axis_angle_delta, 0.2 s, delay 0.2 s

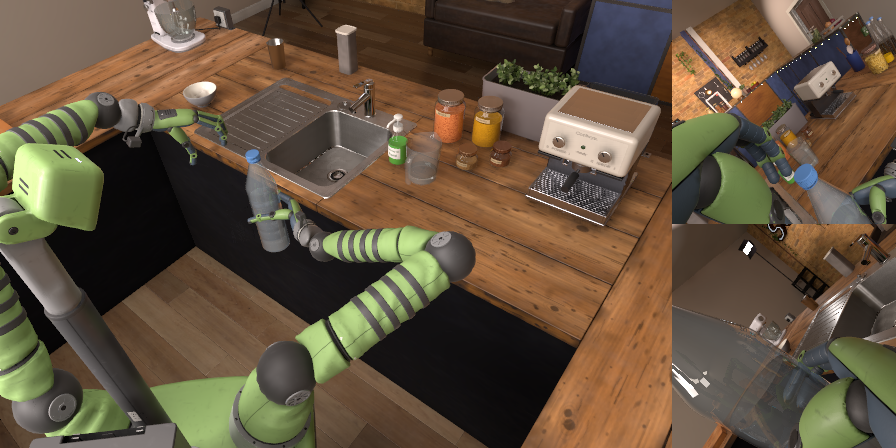R 613 -152 187, 33 94 -8, 95 -33 2, 71, tips 7 5 148, 22 91 144, 5 92 145. L 585 -70 423, 20 -33 -92, -28 89 -37, 76, tips 15 4 144, 23 -87 144, 6 -87 144. Camera -459 -363 1110, 73 0 -69, -8 -99 -8

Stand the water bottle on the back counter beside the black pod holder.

right position: -1.6 -11.6 0.1; rotation: -0.05 0.00 -1.00 11.5; gripper: 5.5; thumb: 0.5 3.2 0.1; index: -0.2 -3.2 -0.6; middle: 0.0 -1.9 -0.4
left position: -3.3 1.6 1.0; rotation: -0.72 -0.13 0.68 16.7; gripper: 8.2; thumb: 0.0 0.4 -0.1; index: 0.0 -0.2 0.0; middle: 0.0 -0.2 0.0
